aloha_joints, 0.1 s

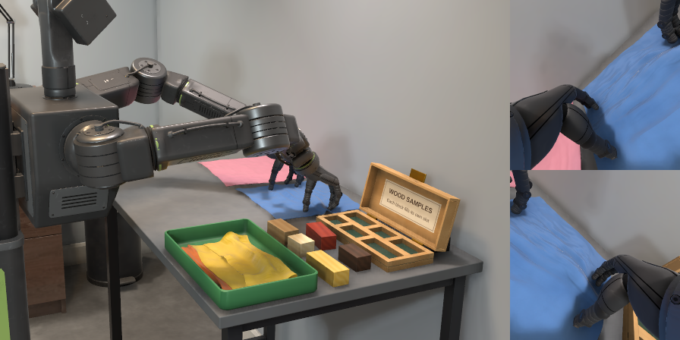R joints 97 12 -116 69 -113 54 -105, 670 -38 812, 2 0 -100, 100 -6 2, 58, tips 13 -5 104, 17 68 105, 4 63 105, -10 48 102, -23 51 92. L joints 100 27 -120 74 72 -42 59, 680 146 812, 2 0 -100, -100 6 -2, 69, tips 12 7 104, 17 -67 106, 3 -83 105, -10 -50 103, -24 -88 85. Torso joints 592. Base. Camera -306 -1444 1412, 47 84 -29, 88 -48 2
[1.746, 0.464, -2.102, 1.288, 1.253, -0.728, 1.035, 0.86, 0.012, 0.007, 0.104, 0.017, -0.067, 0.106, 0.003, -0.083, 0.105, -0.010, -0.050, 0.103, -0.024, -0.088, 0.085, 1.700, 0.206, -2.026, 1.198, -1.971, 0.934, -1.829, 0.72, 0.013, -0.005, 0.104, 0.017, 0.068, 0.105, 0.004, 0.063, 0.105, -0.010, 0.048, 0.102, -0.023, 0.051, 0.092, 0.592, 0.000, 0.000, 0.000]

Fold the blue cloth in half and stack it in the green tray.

[1.740, 0.461, -2.103, 1.281, 1.257, -0.727, 1.029, 0.70, 0.013, -0.005, 0.106, 0.017, -0.062, 0.105, 0.003, -0.080, 0.105, -0.010, -0.069, 0.103, -0.024, -0.088, 0.085, 1.694, 0.203, -2.027, 1.192, -1.969, 0.932, -1.832, 0.49, 0.013, 0.008, 0.106, 0.017, 0.062, 0.105, 0.004, 0.060, 0.104, -0.010, 0.060, 0.102, -0.023, 0.062, 0.092, 0.592, 0.000, 0.000, 0.000]
